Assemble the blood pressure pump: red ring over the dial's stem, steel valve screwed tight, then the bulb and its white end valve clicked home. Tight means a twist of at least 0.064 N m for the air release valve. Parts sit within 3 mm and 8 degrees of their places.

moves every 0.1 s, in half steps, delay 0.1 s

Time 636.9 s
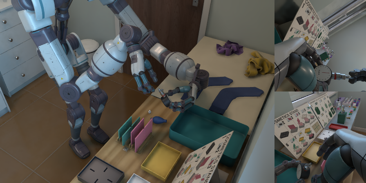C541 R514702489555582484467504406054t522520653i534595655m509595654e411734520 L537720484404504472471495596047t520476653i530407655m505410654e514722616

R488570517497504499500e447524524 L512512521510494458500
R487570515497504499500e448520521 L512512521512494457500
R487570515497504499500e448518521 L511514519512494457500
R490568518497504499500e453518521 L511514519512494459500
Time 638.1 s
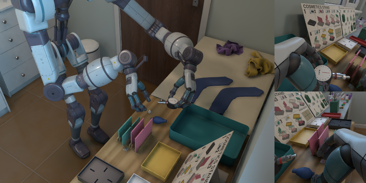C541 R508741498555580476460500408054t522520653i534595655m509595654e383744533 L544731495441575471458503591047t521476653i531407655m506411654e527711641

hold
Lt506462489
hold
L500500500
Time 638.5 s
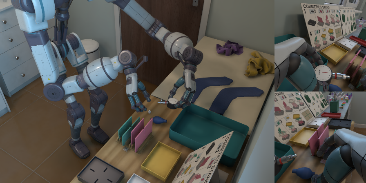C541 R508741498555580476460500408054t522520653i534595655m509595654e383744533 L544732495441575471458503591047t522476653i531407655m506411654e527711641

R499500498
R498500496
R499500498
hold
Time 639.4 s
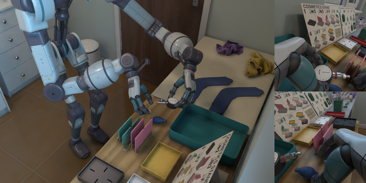C541 R513745495556580479464500407054t522520653i534595655m509595654e384744531 L544731495441575471458503591047t522476653i531407655m506411654e527711641

R535550484500492500500
R523540492
R514532496
R510526498
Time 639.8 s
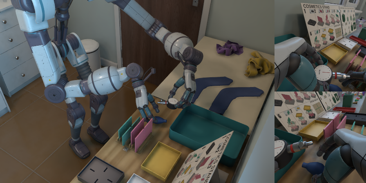C541 R521756491557580482470500405054t522520653i534595655m509595654e387743528 L544732495441575471458503591047t522476653i531407655m506411654e527711641

R504518498
hold
hold
hold
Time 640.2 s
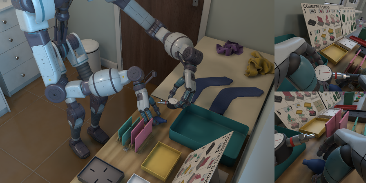C541 R522760491557580482470500405054t522520653i534595655m509595654e387743529 L544732495441575471458503591047t522476653i531407655m506411654e527711641

Rt500504500i500496500m500497500
Rt500507500i500493500m500493500
Rt500510500i500490500m500490500
Rt500511500i500489500m500489500
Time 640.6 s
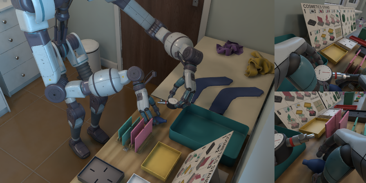C541 R522759491557580482470500405045t522525654i534590655m509590654e387743529 L544732495441575471458503591047t522476653i531407655m506411654e527711641

Rt500511500i500494500m500490500
Rt500504500i500494500m500495500
Rt500506498i500496499m500498499
Rt501521494i499489497m500492496
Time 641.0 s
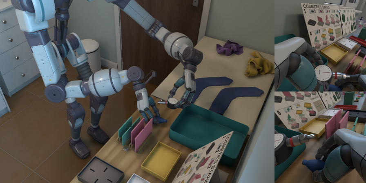C541 R522759491557580482470500405031t522531654i534582655m509583655e387743529 L544732495441575471458503591047t522476653i531407655m506411654e527711641

Rt503534488i498484494m499486493
hold
Rt503534488i497483495m499484494
Rt503534488i497483495m500483494
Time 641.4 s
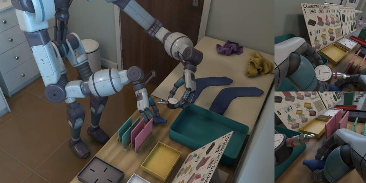C541 R522759491557580482470500405027t522534653i534580654m508582654e387743529 L544732495441575471458503591047t522476653i531407655m506411654e527711641

Rt502528491i497486496m500485495
Rt502526492i498486496m500486495
Rt502528491
Rt502529490i498485495m499485494
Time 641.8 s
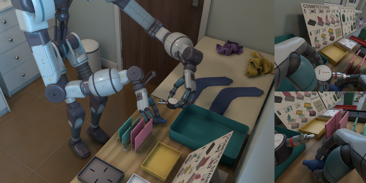C541 R522759491557580482470500405027t522534653i534580654m509582654e387743529 L544732495441575471458503591047t522476653i531407655m506411654e527711641

Rt502528491i497486496
Rt502527492m500486495
R494478505500498500500e496498491
R481440511502492504500e494498483
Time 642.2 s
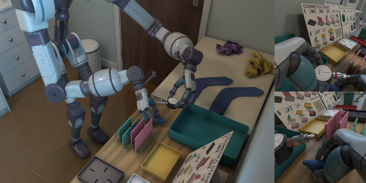C541 R522759491557580482470500405027t522534653i534580655m509582654e387743529 L544732495441575471458503591047t522476653i531407655m506411654e527711641

R470414527502486510500e494496481
R461418550501476517500t502526492i498488496m499487495e492496482
R455424555503470521500t502525492m499488495e489496476
R446426535504468523500i498488497e488494464
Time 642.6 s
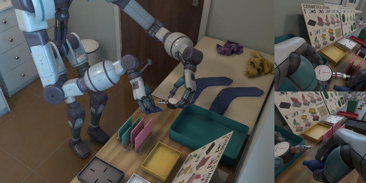C541 R515744499552585490482499402027t522533653i534580654m509582654e385742525 L544731495441575471458503591047t522476653i531407655m506411654e527711641

R443426500504468523500e487486442
R444434459504468523500t502527491i498487496m500487495e484476422
R465450441503472521500
R497468451502480514500
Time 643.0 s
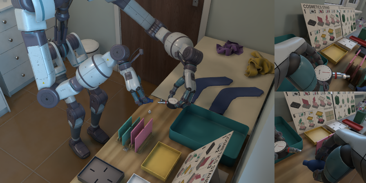C541 R503730497539592501504499400027t522533653i534580655m508582654e381740514 L544731495441575471458503591047t522476653i531407655m506411654e527711641

R516484473502488510500
Rt501520495i498491498m500490497
Rt501519495m500491497
hold
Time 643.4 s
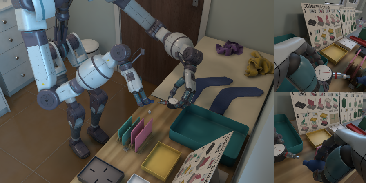C541 R505727492533594505512501401028t522533653i534580655m509582655e385736507 L544732495441575471458503591047t522476653i531407655m506411654e527711641

Rt501518495
hold
R502500499
R505500496500498496500
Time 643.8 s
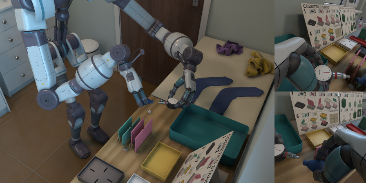C541 R504727492534594505512501401028t522533653i534580655m509582655e385736507 L544732495441575471458503591047t522476653i531407655m506411654e527711641

R509500491500496491500
R508502490500496491500t501520495m500490496
R510502489500496491500t501518495
R513502494501498493500
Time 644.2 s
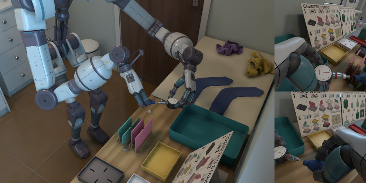C541 R506727491538592506514500401028t522533653i534580655m509582654e383737507 L544732495441575471458503591047t522476653i531407655m506411654e527711641

R515502500m500491497
hold
hold
hold
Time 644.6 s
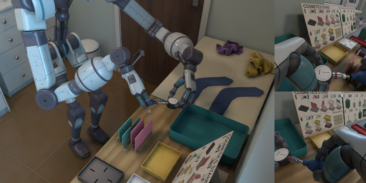C541 R509727490540591507515501401028t522533653i534580655m509582654e383737507 L544732495441575471458503591047t522476653i531407655m506411654e527711641

hold
R500500500
R505500502
R510500502
